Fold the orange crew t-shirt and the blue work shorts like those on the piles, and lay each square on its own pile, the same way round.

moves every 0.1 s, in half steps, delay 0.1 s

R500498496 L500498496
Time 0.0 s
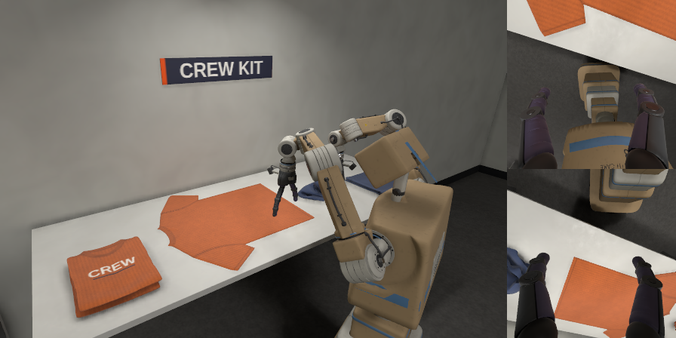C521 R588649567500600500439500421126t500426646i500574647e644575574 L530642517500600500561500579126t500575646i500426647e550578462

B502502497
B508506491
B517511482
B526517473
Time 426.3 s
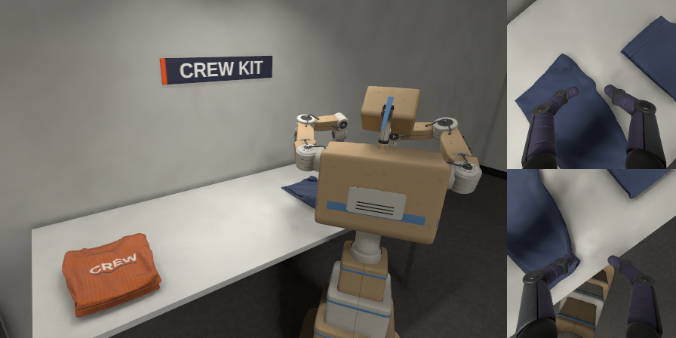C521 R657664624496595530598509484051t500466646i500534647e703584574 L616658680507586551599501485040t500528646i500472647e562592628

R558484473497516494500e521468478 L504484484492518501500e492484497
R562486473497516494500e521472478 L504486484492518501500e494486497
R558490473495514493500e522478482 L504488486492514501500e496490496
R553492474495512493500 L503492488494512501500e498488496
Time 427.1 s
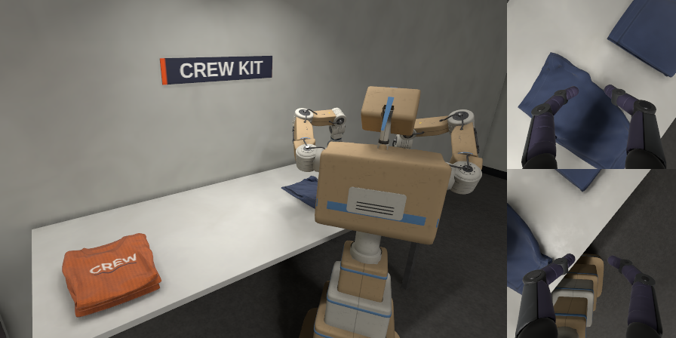C521 R679660615508597525594501465051t500466646i500534647e712574566 L617655676515590540594500465040t500528646i500472647e559585626

hold
hold
hold
R500496496
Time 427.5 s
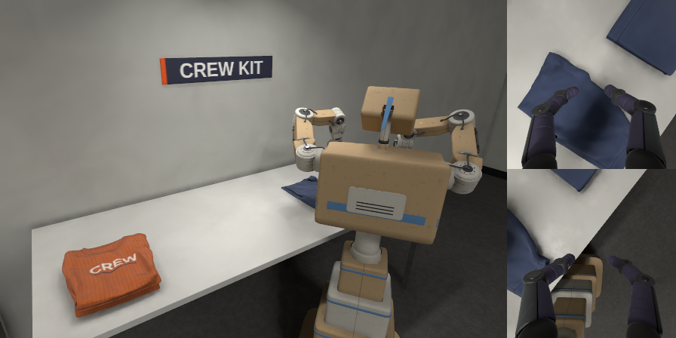C521 R680660615509597524594500465051t500466646i500534647e713574566 L617655676515591539594500465040t500528646i500472647e559585626

L500498498
hold
hold
L500498496
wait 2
B500499503
B501496511
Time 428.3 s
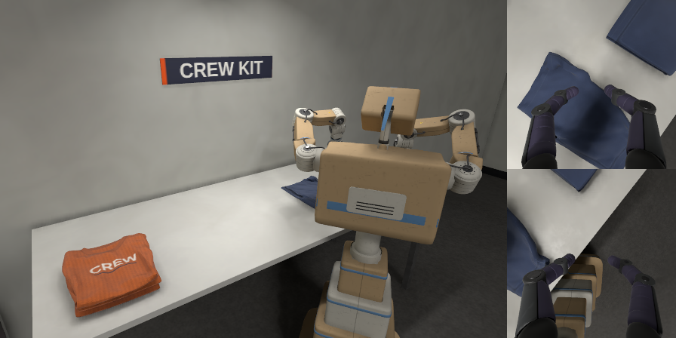C521 R680660615509597524594500465051t500466646i500534647e713574566 L617655676515591539594500465040t500528646i500472647e559585626

B503493521
B504490531
B505487542
B507484552
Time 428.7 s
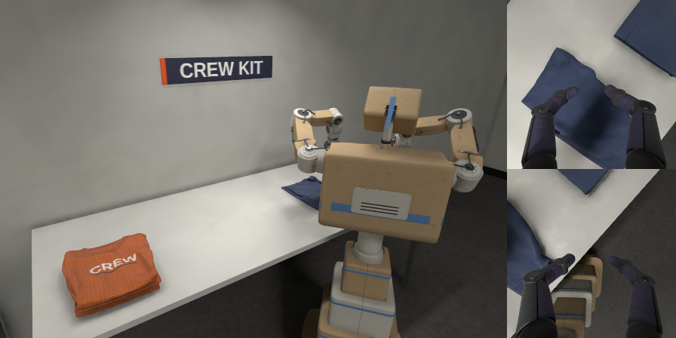C521 R677660619508597525596500471051t500466646i500534647e713574571 L610655676512591540596500471040t500528646i500472647e556585623

B508482559
R500498498 B509479567
B510477574
B511476578
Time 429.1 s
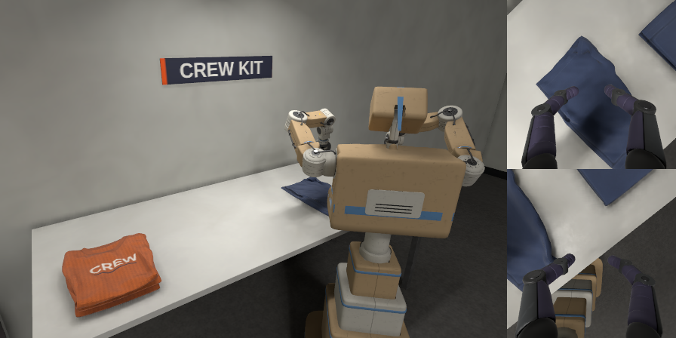C521 R668660628503597526599500488051t500466646i500534647e712574587 L593655673505591542599500488040t500528646i500472647e549585612

B511474583
B512474585
B512473587
B512474586
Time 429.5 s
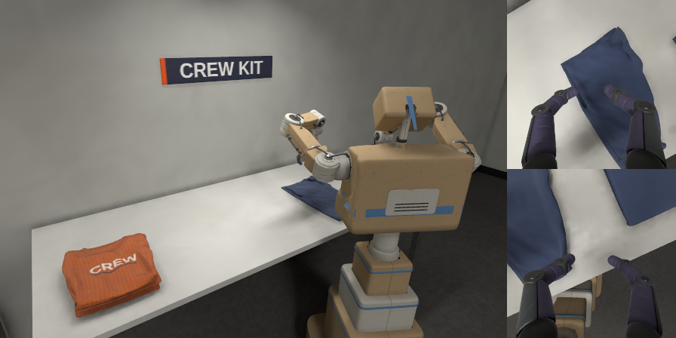C521 R654660638497597526599500512051t500466646i500534647e707574608 L571655664495591542599500512040t500528646i500472647e542585595

B511474584
B511475581
B511476577
B510479570
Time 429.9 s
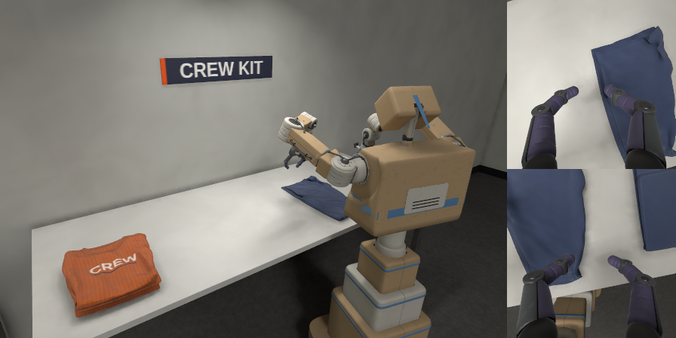C521 R639660645491597524594500535051t500466646i500534647e697574627 L552655650486591540594500534040t500528646i500472647e540585576

B509480564
B507483555
B506485547
B504489537
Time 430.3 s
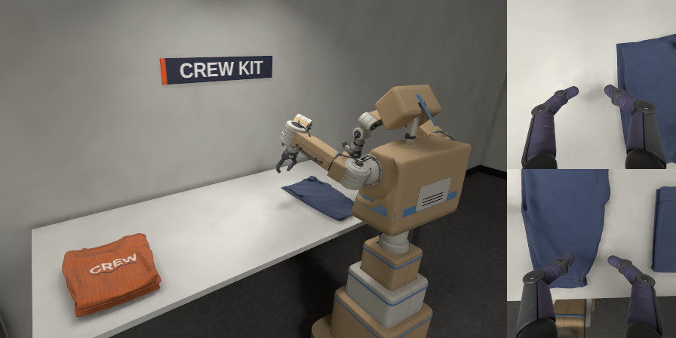C521 R626660647487597522586500550051t500466646i500534647e686574641 L540655637479591537586500550040t500528646i500472647e541585561

B503491527
B502495516
hold
hold
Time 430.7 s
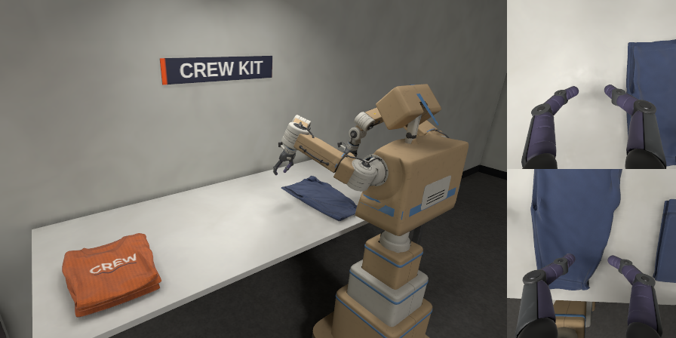C521 R621660647485597522583500556051t500466646i500534647e680574646 L536655631476591535583500556040t500528646i500472647e542585555

hold
hold
R505500493498508502500t500502500i500498500e498496496 L515500492500492498500t500501500i500499500e505496505
R508504487496516504500t500503499i500495499e497492494 L528506485501484494500e507490505
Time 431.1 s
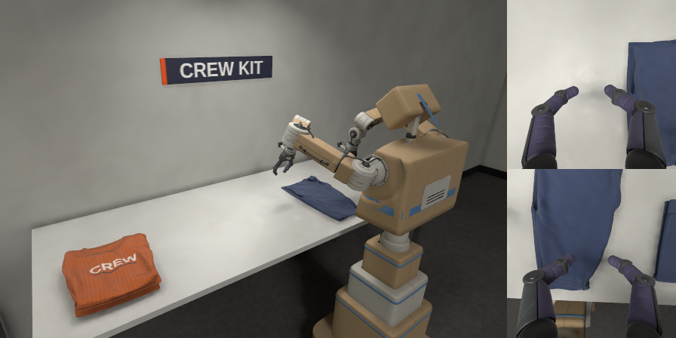C521 R621660647485597522583500556051t500466646i500534647e680574646 L535655631476591535583500557040t500528646i500472647e542585555

R511508479494524503500t500512498i500481496e496498496 L543510477501476490500e511484505
R513512475491530505500t500504500i500494499e496508502 L549514474500472486500t500501500e515480506
R515514474491534505500t500512498i500484496 L554516470500468486500e515484508
R515514474491534505500t500496501i500507502 L556516470500468486500e511492509
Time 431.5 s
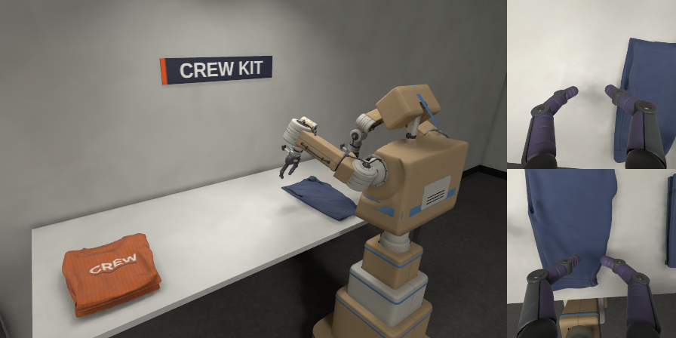C521 R623662643486597519592505540032t500474645i500522645e680573645 L544658627478592531571494570042t500529646i500471647e544581555

R515512474491534505500 L556516470500468486500e513492510
R513512473491534505500 L556518470500468484500e513494510
R513512473491534505500i500505501 L556516468500466484500
R513512473491534505500 L556516470500468484500e509500511
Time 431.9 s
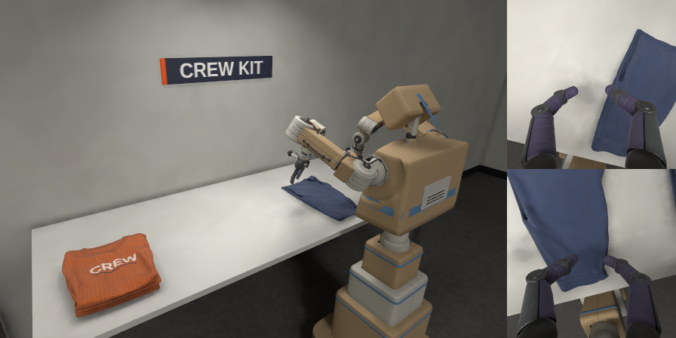C521 R626666638487598517598510516040t500471646i500528646e679576647 L555662621480594527552487584042t500530646i500471647e546579556

R513514473489534507500 L556516470500468486500e513494512
R515514474489534507500 L554516470500468486500e511498511
R515514474491534505500 L554516468500466486500
R513512473491534505500 L554516468500466484500
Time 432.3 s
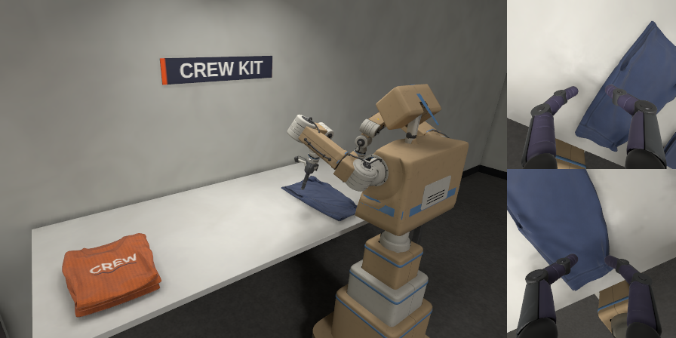C521 R628669633487598513598515491041t500471646i500529647e679578648 L566666615484596523530482594042t500530646i500471647e548578558

R513512473491534505500 L554516468500468484500
R513512473491534505500 L554516470500468484500
R513514473489534505500 L556518470500468486500
R513514473489532505500 L554516470500468486500
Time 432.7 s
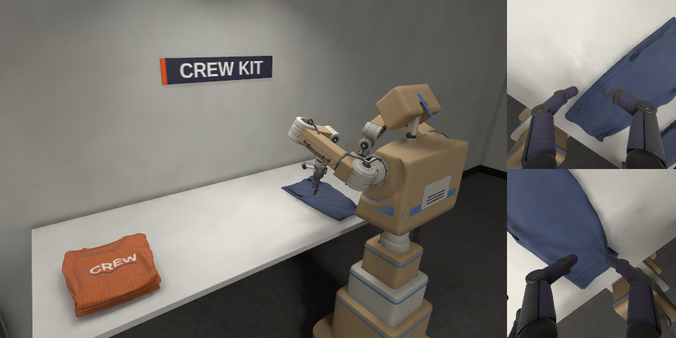C521 R631672627486598511593517466041t500471646i500529647e679581649 L577670609489597521505480598042t500530646i500471647e549581560

R515512474491534505500 L554516470500466486500
R515512472491534505500 L554516470500466484500
R513514471491534505500 L556518468500468484500
R513514473491534505500 L554518468500468486500
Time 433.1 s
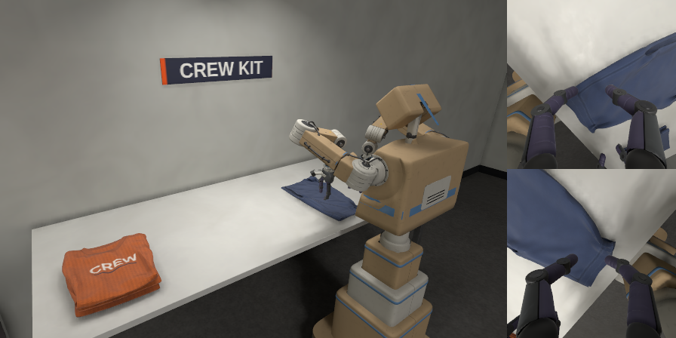C521 R633675622485599508581517444041t500471646i500529647e678584651 L588674603495598519480480596042t500530646i500471647e551584563

R513512473491534505500 L554516470500468486500
R513512473489534505500 L554516470500468486500e510510515
R513512475491530505500 L550514472502470486500
R513510477491528505500 L543514473501472488500
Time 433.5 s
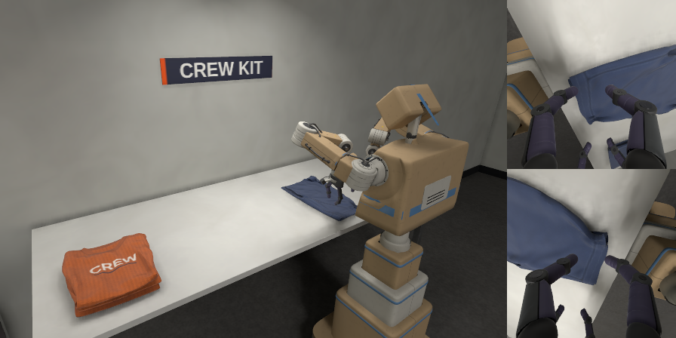C521 R636678617483598505564515425041t500471646i500529647e677587651 L599678597500598519457483589042t500530646i500471647e553587567

R508506481494522503500 L535510480499480490500
R506504487496516504500 L526506483499486492500
R503502492498508502500 L515502490500492496500
L507500495500496498500
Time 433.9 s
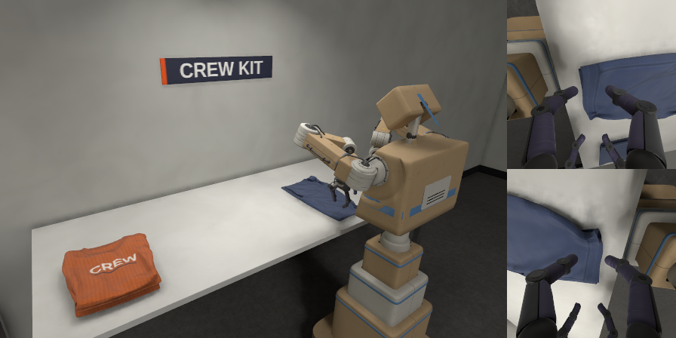C521 R637680614481598504553514416041t500471646i500529647e676590651 L605680593504598519445486582042t500530646i500471647e556589570

hold
hold
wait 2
L498498498
hold
